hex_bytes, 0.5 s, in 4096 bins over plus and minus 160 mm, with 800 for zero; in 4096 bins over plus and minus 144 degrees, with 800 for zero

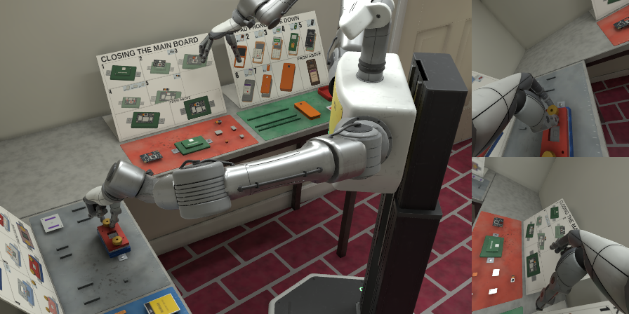R -41 855 1781, 0 100 0, -100 0 9, 104, tips 9 -10 133, 25 112 135, 7 113 135, -11 113 131. L -341 1048 1164, 0 100 0, 83 0 -56, 9, tips 16 -33 134, 17 -69 135, 7 -48 69, -11 -45 62. Base. Camera 1096, 1 58 81, 100 -1 0

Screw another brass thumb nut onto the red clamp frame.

8008008008008008000008008008008008008008008008008008008008057FE8077FE7FF70BFFF7F187781C7F1785820800800800800800800800800800
